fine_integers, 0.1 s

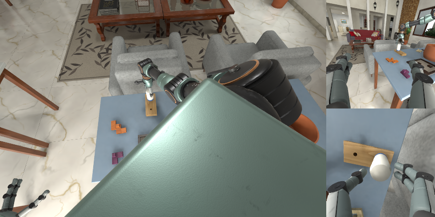R 551 -390 121, 0 0 -100, 90 -44 0, 61, tips 0 -40 145, 12 39 146, -12 39 146. L 487 352 246, 45 -89 -9, -89 -45 2, 126, tips 0 75 145, 12 -74 147, -12 -74 147. Base. Camera 98 -46 915, 32 -34 -88, -73 -68 0
55062,-39041,12064,-26606,-16629,-28,6142,0,-3981,14543,1151,3876,14621,-1152,3868,14629,48745,35225,24551,16295,-9818,14784,12610,0,7514,14544,1151,-7408,14653,-1151,-7408,14653,0,0,0

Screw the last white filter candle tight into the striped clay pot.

55087,-39067,12110,-26620,-16637,-39,5745,0,-3581,14543,1152,3476,14621,-1151,3468,14629,48731,35211,24566,16294,-9836,14794,12610,0,7516,14543,1152,-7410,14652,-1151,-7410,14652,0,15,5
